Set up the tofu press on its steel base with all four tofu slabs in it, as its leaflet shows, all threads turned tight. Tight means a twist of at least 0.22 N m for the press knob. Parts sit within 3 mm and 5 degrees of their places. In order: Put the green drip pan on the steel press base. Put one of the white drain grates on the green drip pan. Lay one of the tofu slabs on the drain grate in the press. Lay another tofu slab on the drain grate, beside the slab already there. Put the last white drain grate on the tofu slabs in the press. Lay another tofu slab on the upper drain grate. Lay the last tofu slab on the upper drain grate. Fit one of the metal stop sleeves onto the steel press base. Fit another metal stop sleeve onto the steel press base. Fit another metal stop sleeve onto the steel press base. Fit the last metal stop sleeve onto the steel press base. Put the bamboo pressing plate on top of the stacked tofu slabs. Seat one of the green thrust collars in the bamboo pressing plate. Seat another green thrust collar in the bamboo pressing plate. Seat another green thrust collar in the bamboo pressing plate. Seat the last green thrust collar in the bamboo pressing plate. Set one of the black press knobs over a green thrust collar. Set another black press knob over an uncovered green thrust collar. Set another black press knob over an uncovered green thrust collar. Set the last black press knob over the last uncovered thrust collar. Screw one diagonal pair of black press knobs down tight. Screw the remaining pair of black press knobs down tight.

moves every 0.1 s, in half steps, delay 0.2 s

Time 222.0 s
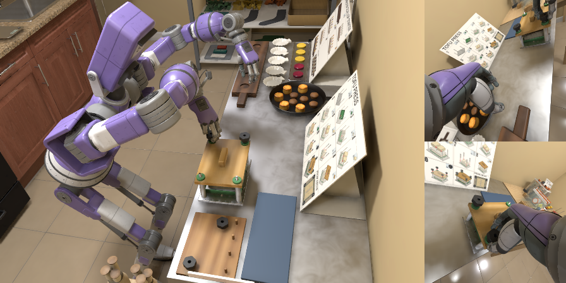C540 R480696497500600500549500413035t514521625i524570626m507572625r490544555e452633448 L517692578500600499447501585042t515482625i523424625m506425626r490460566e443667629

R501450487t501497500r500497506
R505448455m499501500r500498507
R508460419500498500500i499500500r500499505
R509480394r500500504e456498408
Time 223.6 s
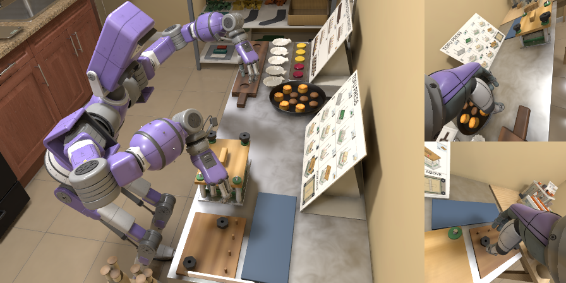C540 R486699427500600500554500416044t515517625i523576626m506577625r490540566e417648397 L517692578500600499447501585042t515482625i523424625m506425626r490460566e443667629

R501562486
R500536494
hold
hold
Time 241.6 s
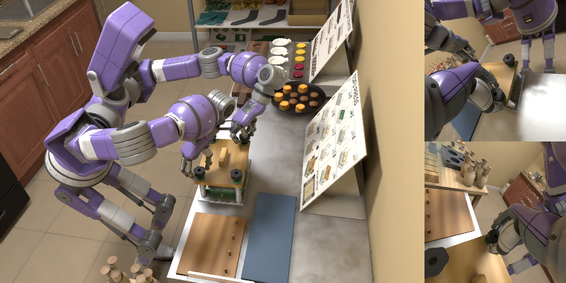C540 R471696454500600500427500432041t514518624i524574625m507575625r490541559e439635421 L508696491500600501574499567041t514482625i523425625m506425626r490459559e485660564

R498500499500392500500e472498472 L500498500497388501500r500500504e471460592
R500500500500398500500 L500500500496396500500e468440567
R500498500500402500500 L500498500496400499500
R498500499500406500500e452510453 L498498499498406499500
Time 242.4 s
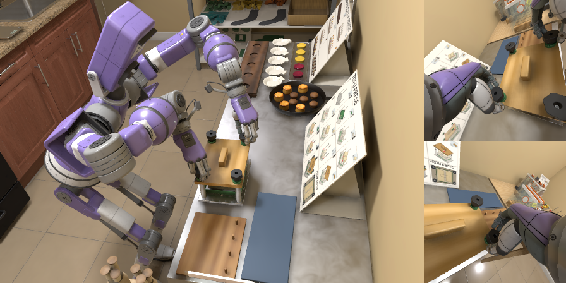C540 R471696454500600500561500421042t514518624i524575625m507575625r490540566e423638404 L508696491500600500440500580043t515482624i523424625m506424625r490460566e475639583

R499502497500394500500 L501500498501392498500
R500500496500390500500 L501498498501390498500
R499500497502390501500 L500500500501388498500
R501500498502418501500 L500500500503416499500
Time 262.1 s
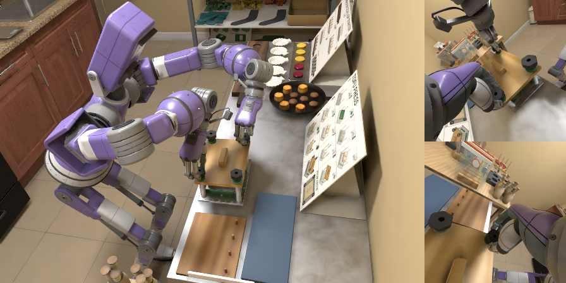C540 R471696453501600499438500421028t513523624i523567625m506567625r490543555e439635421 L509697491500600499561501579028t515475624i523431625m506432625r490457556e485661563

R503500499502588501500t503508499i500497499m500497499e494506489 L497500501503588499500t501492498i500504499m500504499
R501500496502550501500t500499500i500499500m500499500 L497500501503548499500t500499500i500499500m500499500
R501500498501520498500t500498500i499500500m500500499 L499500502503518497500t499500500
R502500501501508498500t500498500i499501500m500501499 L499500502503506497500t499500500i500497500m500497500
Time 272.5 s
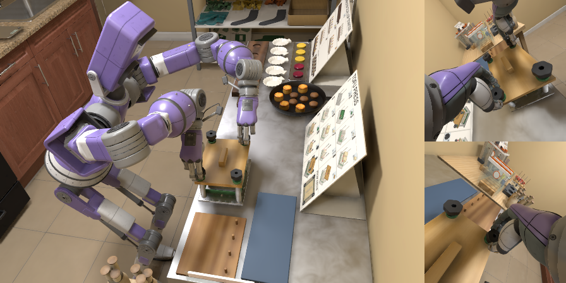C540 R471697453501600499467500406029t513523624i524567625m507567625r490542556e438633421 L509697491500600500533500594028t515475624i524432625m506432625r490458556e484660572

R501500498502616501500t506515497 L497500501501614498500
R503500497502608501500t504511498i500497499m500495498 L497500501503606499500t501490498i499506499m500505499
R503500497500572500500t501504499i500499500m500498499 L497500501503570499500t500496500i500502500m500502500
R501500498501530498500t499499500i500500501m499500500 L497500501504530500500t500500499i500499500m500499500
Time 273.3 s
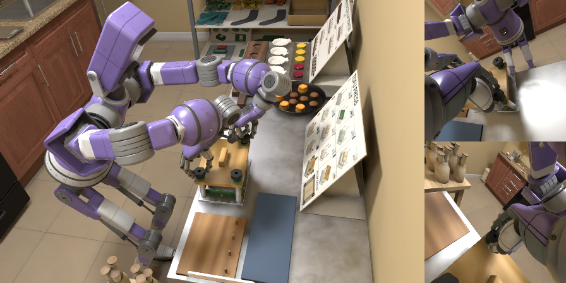C540 R471697453500600499402500481032t513522624i524569625m505570626r490543556e439635420 L508697491499600499598501518033t515479624i524431626m506431625r490458556e483660542

R500500504500392500500t501496500i500506500m500506499r500499505 L500500504500390500500t500505501i500495500r500501505e512508635
R499498502500386500500t502498500m501504500r500499505 L500500504498382499500t500503500m500496500r500502506
R498498499500390500500r500499506e487492490 L499498502498386499500t500501500r500501506e486488623
R500500500500390500500r500499505 L498498499497386501500t500499500r500501505
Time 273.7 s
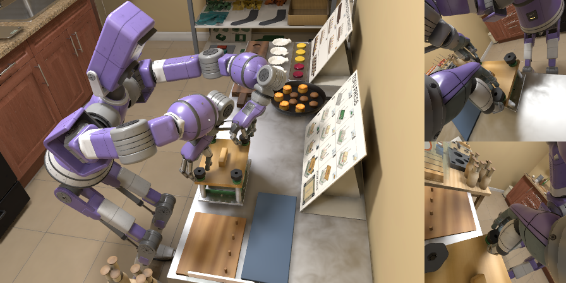C540 R471697453500600500430500429043t513517624i524575625m505575625r490542559e439635421 L508697491500600501571499571043t515483625i524425626m507425625r490459559e485661565

R500500500499394502500r500499504e472496472 L500498500497392501500e473464582
R500500500499400502500 L500500500498398499500r500500502e471442557
R498500499500402500500r500500501 L501498498498402499500
R498500499501408498500r500500501e449510450 L498498499496406499500
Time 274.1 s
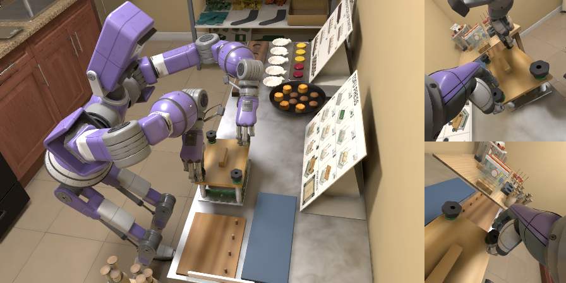C540 R471697453500600500501500400043t515517624i524576625m506576626r490540565e434634415 L508697491500600501500499600043t515483624i524424626m507424625r490460565e480653582

R500500500500410500500 L500500500498408499500
R500500500500408500500e437542437 L498500499500408500500e495470479
R500502500502404501500e429572428 L501500498500404500500
R499502497502396501500e414584428 L501500498499396497500
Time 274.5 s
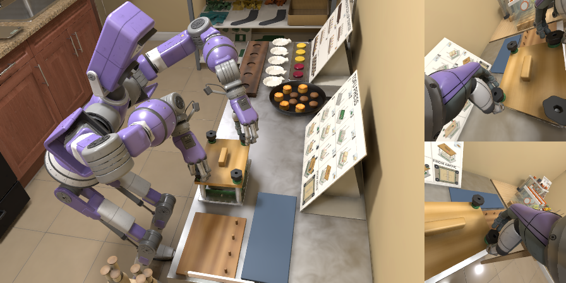C540 R471697453500600499563499423043t515517624i524576625m506576626r490540566e422639404 L508697491499600500437499578043t515482625i524424626m507424625r490460566e477642582

R499500497500390500500 L501498498501390498500
R499500497500390500500 L500500500501388498500
R501500498502394501500 L500498500502392501500
R503500499503426499500 L500500500502424501500
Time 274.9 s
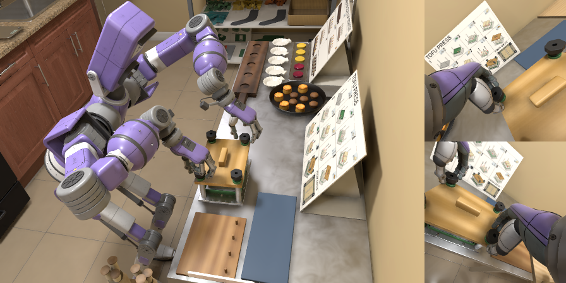C540 R471697453500600499599500487043t515517624i523576625m506576626r490540566e405654391 L508697491500600499401500514043t515482625i524424626m507424625r490460566e477635567

R503500499503468499500 L498500499503466499500
R499500502502494501500
R499500502 L499500502
Rt500502500i500498500m500498500 Lt500498500i500503500m500502500
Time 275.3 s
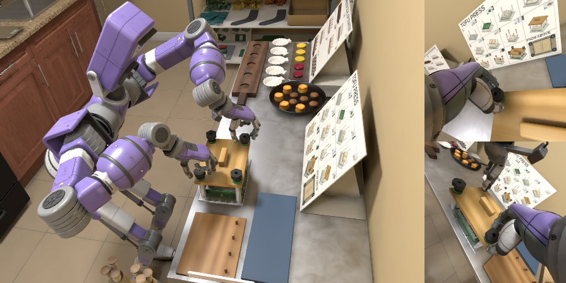C540 R471697453501600499596500529043t515517624i523576625m506576626r490540566e399658389 L508697491501600500404500471043t515482625i524424626m507424625r490460566e477635558

R501502498502496501500t500505500i500495500m500494500 Lt500495500i500506500m500505500
R500500500500490500500i500495500 L500500500499502502500t500495500i500506500m500505500
Rt500504500i500495500m500494500 L500500500t500495500i500506500m500505500
Rt500504500i500495500m500495500 L500500500500502500500t500495500m500505500
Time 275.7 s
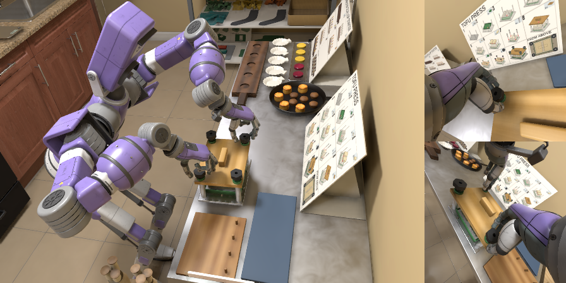C540 R471697453500600500595500531037t515520624i523573625m506572626r490540566e398658389 L508697491501600500404501471036t515480625i524428626m506427625r490460566e477635558

R500500500502504501500t500504500 L500500500500504500500t500495500i500501500
R500500500502506501500t500501500i500498500m500498499 L500500500500504500500t500495499i499504499m500502499
R500502500500512500500t501508498i499496499m500495498r500500498 L500500500500510500500t501488497i499508498m500505498r500500497
R500502500500522500500t502515496i499492498m499492497r500500497 L500500500500520500500
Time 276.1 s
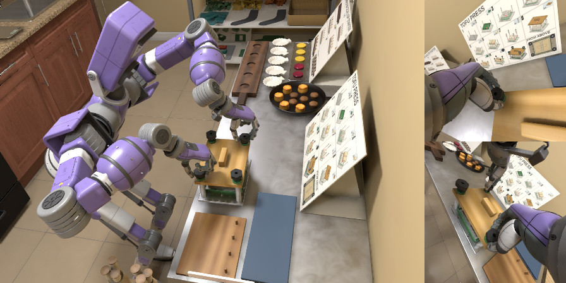C540 R471697453500600500595500532031t515523625i524569626m506568626r490540566e398658389 L508697491500600500404500473031t515477625i524430626m506431626r490460566e477635559

R498500499499552502500t502518496i499491498m499491497r500500497e526476510 L500500500500548500500t500491497i499507498r500500497e499502542
R499500502499586502500t502519496i499490498m500490497r500500497 L500500500500576500500t500491498r500500497
R499500502498606499500r500500497 L498500499500598500500t501490498
R501500503498610499500t503517496m500491497r500500497e599444549 L498500499500606500500t501488497i499508498r500500497e500536588
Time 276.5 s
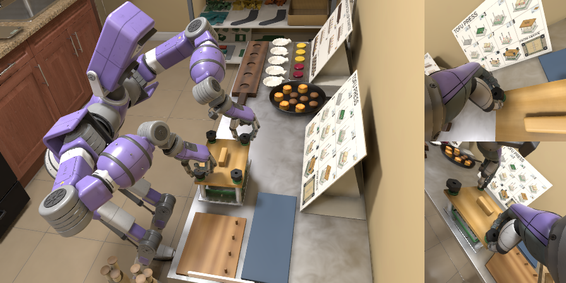C540 R471697453500600500600500505028t514525624i524569626m506567625r490540563e404654391 L508697491500600500400500498029t515476624i524431625m507431625r490460563e477636567

R500500500498608499500t504515497i499492498m500492498r500500497 L498500499498608499500t501485497i499509498m499506498r500499497
R500500500498602499500t504513497i499494498m500494498r500501497 L498500499497602501500t502484496i499510498m499507497
R502502501500598500500t504511497m500495498e582466564 L500500500499596502500t502483496m500508497r500499498e503544536
R502502501499596502500t504510498i499496499m500496499r500501498e565454566 L500500500500594500500i499511497r500499498
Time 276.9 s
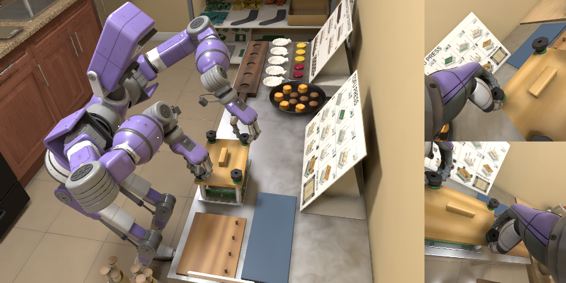C540 R471697453500600500575500434028t514524624i524567626m506566626r490541559e423644402 L508697491501600500425500566029t514475624i524431625m506431625r490459559e477645583

R502500501499594502500t504510498r500501498e550452564 L500500500500594500500e517560496
R502500501498596499500t504515497i499495499m500495498e538456562 L500500500500598500500
R503502499500602500500t505516497m500494498r499501499 L498500499500602500500t503485496i499509498m500507498r500499499
R503500499500608500500e532490540 L498500499500608500500
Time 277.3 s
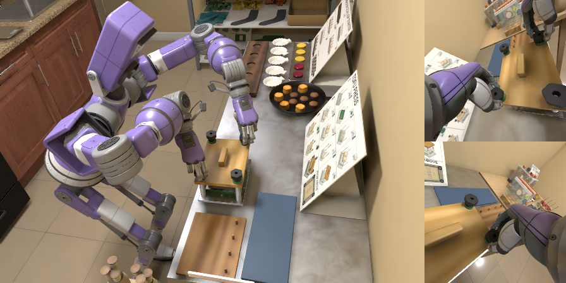C540 R471697453500600500517500401029t513523624i524567625m506567626r490542556e434636415 L508697491500600500483500599028t514475624i524432625m506432625r490458557e481656583

R503500499500610500500t505515497r500501500 L498500499500610500500
R503500499500610500500 L498500499500612500500
R503502499502610501500e509508505 L498500499500610500500e504498379
R503500497502598501500t506513498 L498500499503598499500t502486497m500506498
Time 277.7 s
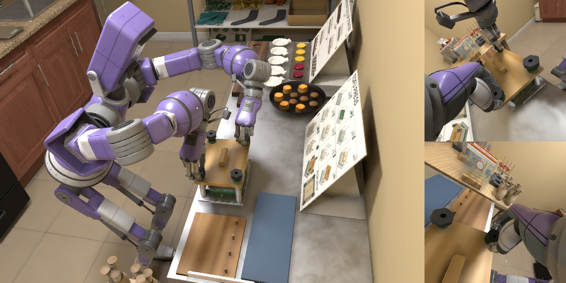C540 R471697453501600499443500418029t513523624i524567625m506567626r490543556e440635421 L508697491500600499557501582028t515475624i524432626m506432625r490457556e485663565

R503500497500584500500 L498500499503582497500i499508498
R503502497500572500500t506511498i499495499m500494498 L497500501503572499500t501486497i499507498m500505498e483478410
R501500496501550498500t503505499i500498499m500497499 L499500502503550499500t500493498i500503499m500502499
R501500496503526499500t500499500i500500499m500499500e493502491 L500500500503526497500t500499500i500499500m500499500e489480468
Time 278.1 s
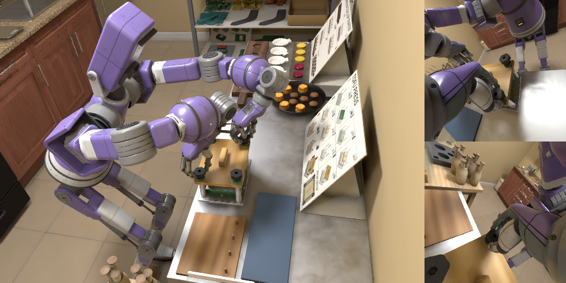C540 R471697454500600499404500470029t513524624i524567625m506568626r490543556e439636420 L508697491499600498596501530029t515477624i524433625m506433625r490457556e483660544

R501500498502512501500t499498500i500501500m500501500 L499500502503510497500t500501500i500498500m500498500
Rt500498500i500502501m500501500 Li500498500m500497500
R503502499500470500500t500498500i500503501m500502500e498500499 L502500501503470499500t500501500i500497500m500497500e506490534
R502502501501424498500t500496500i500504500m500503500 L503500499503426499500t500503499i500496500m500496500
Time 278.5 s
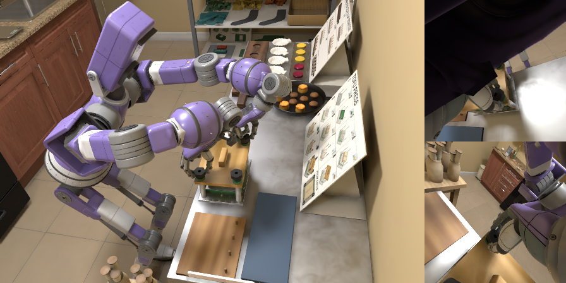C540 R471697453500600499401500489032t513522624i524568625m506569626r490543556e438637419 L508697491500600499599500512033t515479625i524431625m506431625r490457556e482658539

R500500504500396500500t501496500i500506500m500507499r500498504e509492516 L501500503500396500500t500505499i500494500m500495500r500502504e515490632
R499500504499386502500m500505499r500499505 L500500504498384499500t500503500m500496500r500503506
R499500502499388502500t502499500i500503500r500499505e492490499 L499498504497386501500r500503507e492478632
R499500497500388500500r500499505 L500498500497384501500t500499500r500501506
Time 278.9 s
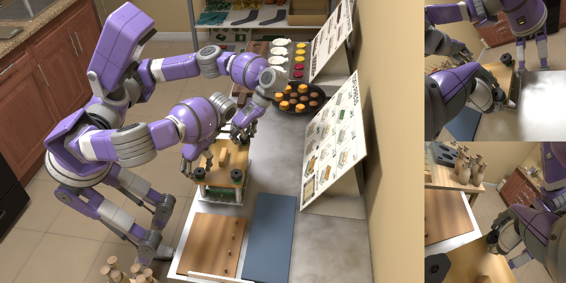C540 R471697453501600500421500439041t513518624i524574626m506575626r490542558e440636421 L508697491501600500580499561041t515483624i524426625m506426625r490459558e484656561

R500498500500392500500r500499505e475492477 L500498500498388499500t500499500e470454594
R500500500500394500500r500499504 L500498500498392499500
R500500500500402500500 L500498500498400499500r500499501e463426541
R498500499500410500500 L500500500498408499500
